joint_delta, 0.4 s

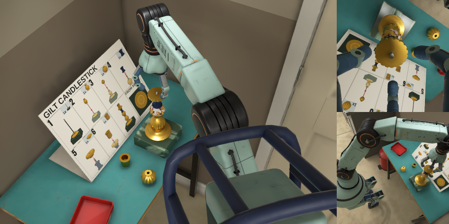R joints 38 18 63 7 91 -125, 428 -297 282, -1 1 -100, 4 100 1, 69, tips 0 -43 146, 36 21 146, -37 21 146. Torso joints 139. Base. Camera 1 430 1144, 30 -57 -76, -89 -47 0

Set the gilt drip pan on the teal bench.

R502499508498491503499t500500500i500501500m500500500 B500500500
